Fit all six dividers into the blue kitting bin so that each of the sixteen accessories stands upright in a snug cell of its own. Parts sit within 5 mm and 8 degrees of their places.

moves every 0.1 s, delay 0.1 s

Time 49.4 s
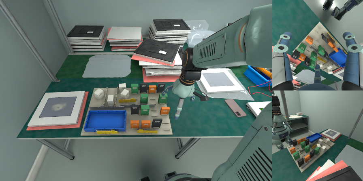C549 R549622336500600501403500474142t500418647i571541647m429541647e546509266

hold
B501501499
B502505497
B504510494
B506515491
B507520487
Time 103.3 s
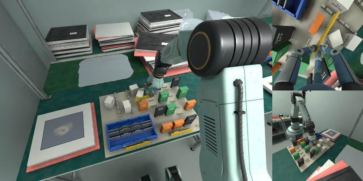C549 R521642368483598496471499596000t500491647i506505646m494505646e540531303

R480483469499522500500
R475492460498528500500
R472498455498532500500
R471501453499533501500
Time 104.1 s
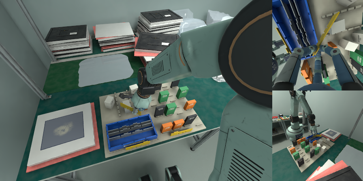C549 R499637333483598509554502584000t500491647i506505646m494505646e537514275

R472501456499533501500
R473502457499532502500
R475502460499529502500
R479508466499525501500
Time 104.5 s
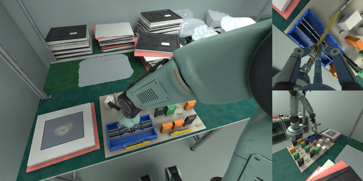C549 R487638314487598516586504551000t500491647i506505646m495505646e537511267

R483516474500520501500
R489519485500512501500
R496518493499506501500
R500511498
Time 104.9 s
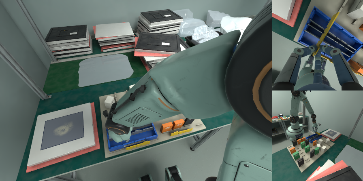C549 R481644305490598518596505528000t500491647i506505646m495505646e531512267

R500504500
R500501500500500500500
hold
Rt501512494i489491492m512489491
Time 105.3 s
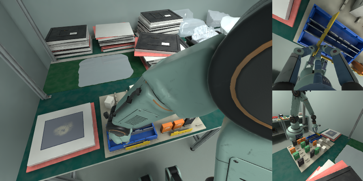C549 R480646305490598518596505527000t500491647i506505646m495505646e529514269

hold
R500503500499501499500
R500507500499502498500
R499506501499502498500t501513493
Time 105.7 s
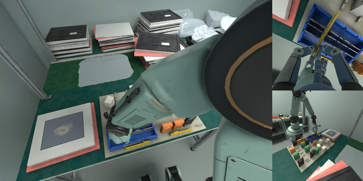C549 R480647305491598517596505526000t500491647i506504646m494505646e528514269

hold
R500500500
hold
hold
R500503499
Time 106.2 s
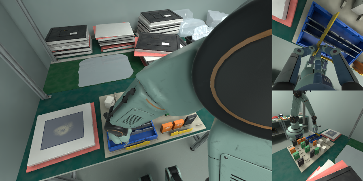C549 R480648305492598517597503525000t500491647i506504646m494505646e527515271

R501507499
R501512500498500500500
R500515501496500499500
R500514501t501513493i490492493
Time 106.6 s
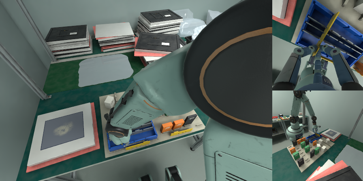C549 R481651304492598516597504525000t500491647i506504646m494505646e525516272

R500511500501500500500t501513493
R500506499t501513493
Rt501513493
Rt501513493
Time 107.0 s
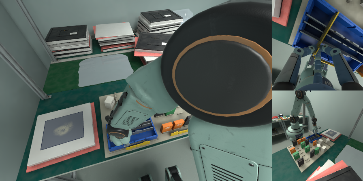C549 R481656305493599515597503525000t500491647i506504646m494505646e521518275

R500500500t501513493
Rt501511494i491493494m510491492
Rt500505498i496497498m504496497
Rt500499500i501500500m499500500
Rt500497500i503501500m498501500
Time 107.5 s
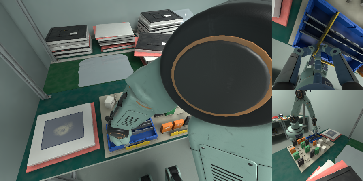C549 R481656304493599515597503525001t500490647i507505647m494505646e521518275

Rt500496500i504502500m496502500
Rt500495499i505502500m494503500
Rt500497499m494502500
Rm496501500
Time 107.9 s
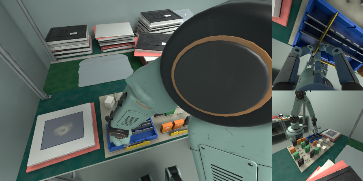C549 R481656304493599515597503525009t500486647i510506647m491507646e521518275

Rt500501500
R500495500i502501500
R500489500
R505480501500498500500
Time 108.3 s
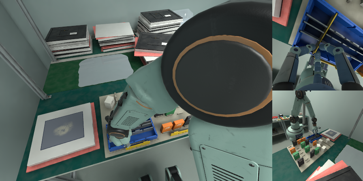C549 R481655304493599515597503525014t500485647i512507647m487508646e522518275

R511473502500495499500
R521477503501490498500
R531486505501484497500
R541492507501479496500i499500500
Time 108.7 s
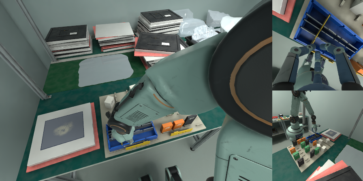C549 R486646305493599515594502533014t500485647i514508646m487508646e531513269

R549494509502475496500
R553495509503473496500
R553496509503474497500
R541496508503479497500
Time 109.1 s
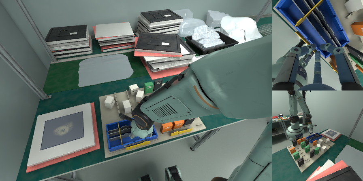C549 R506643308493599516577496563014t500485647i513508646m487508646e542509262

R521498505502489498500
hold
hold
hold
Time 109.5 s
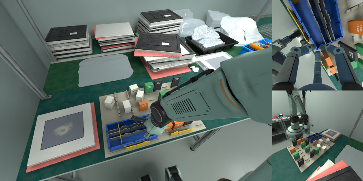C549 R517642310492598517564492577014t500485647i513508646m487508646e545508258

hold
R501494500t500497500i503501500m498501500
R502486501499499499500
R509479502499495499500
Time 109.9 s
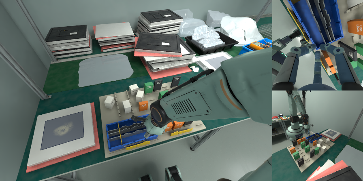C549 R517641310492598517564492577015t500485647i513508646m486508646e545508257

R518476503498491499500
R529482505497486498500
R538493507497481497500
R547500509498476496500
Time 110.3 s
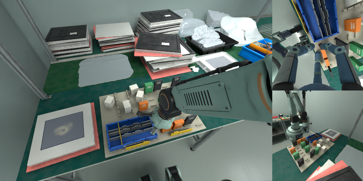C549 R525632312492599513553493585019t500482647i515509646m485509646e548507248

R554502510500472496500
R554503509504473498500
R553503508507474501500
R550503507508475503500
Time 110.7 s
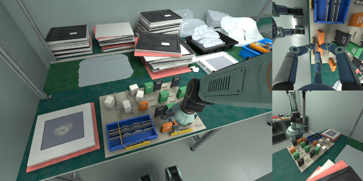C549 R546632315491599511517491598019t500482647i516509646m485509646e545507250

R547505507509477504500
R538513506508482504500
R528522504506486503500
R516529502503491501500
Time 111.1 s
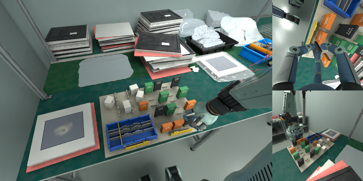C549 R566635318480596518485479597019t500482647i516509646m485509646e548509260

R506532501
R501527500
R500519499
R500510499
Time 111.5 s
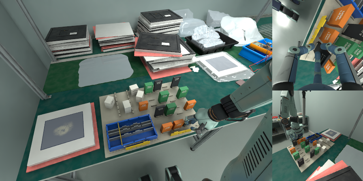C549 R570648319478596519478476595019t500482647i516509646m485509646e556513274

hold
hold
hold
R500506500
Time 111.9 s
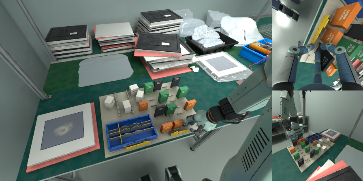C549 R570650319478596519478476595019t500482647i516509646m485509646e557514276

R500513501
R500518501
R500519500
R499518499
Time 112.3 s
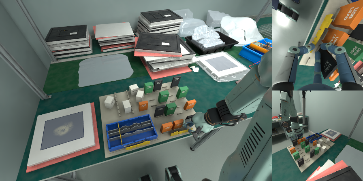C549 R570656319478596519478476595019t500482647i516509646m485509646e559516281

R499514500
R500507500
R500502500
R500500500
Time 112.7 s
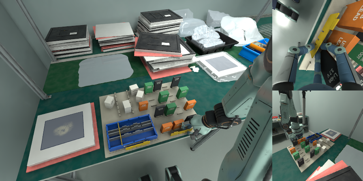C549 R570661319478596519478476595019t500482647i516509646m485509646e562520287

hold
Rt500505500i496498500m504498500
hold
Rt500505500i496498500m504497500
Rt500505500i496497500m504497500
